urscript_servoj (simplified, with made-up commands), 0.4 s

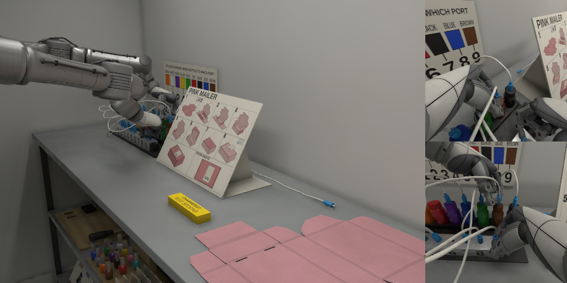R joints 79 0 -79 46 -140 47 -72, 717 255 910, 13 51 -85, 97 -26 0, 0, tips 18 40 121, 19 62 122, 7 49 67, -11 47 60. L joints 72 45 -74 48 128 -49 -15, 808 252 966, -21 -44 -87, -91 41 1, 0, tips 18 -40 122, 19 -62 123, 7 -48 68, -11 -47 60. Torso joints 790. Base. Camera 26 -1246 1361, 53 80 -28, 83 -55 -1
right: servoj([1.3837, 0.0000, -1.3854, 0.7984, -2.4472, 0.8121, -1.2594])
right: rq_move(255)
right: set_thumb([0.018, 0.040, 0.121])
right: set_index([0.019, 0.062, 0.122])
right: set_middle([0.007, 0.049, 0.067])
right: set_ring([-0.011, 0.047, 0.060])
left: servoj([1.2533, 0.7869, -1.2955, 0.8453, 2.2353, -0.8477, -0.2622])
left: rq_move(255)
left: set_thumb([0.018, -0.040, 0.122])
left: set_index([0.019, -0.062, 0.123])
left: set_middle([0.007, -0.048, 0.068])
left: set_ring([-0.011, -0.047, 0.060])
set_torso([0.790])
set_base([0.000, 0.000, 0.0000])

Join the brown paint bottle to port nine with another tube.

right: servoj([1.3720, -0.0171, -1.3869, 0.7621, -2.4467, 0.7939, -1.2730])
right: set_thumb([0.022, 0.070, 0.106])
right: set_index([0.025, 0.036, 0.105])
right: set_middle([0.007, 0.048, 0.068])
left: servoj([1.2409, 0.7640, -1.2838, 0.8080, 2.2326, -0.8585, -0.2830])
left: set_thumb([0.022, -0.071, 0.106])
left: set_index([0.025, -0.034, 0.104])
left: set_middle([0.007, -0.049, 0.067])
set_torso([0.789])
set_base([0.000, 0.000, 0.0001])
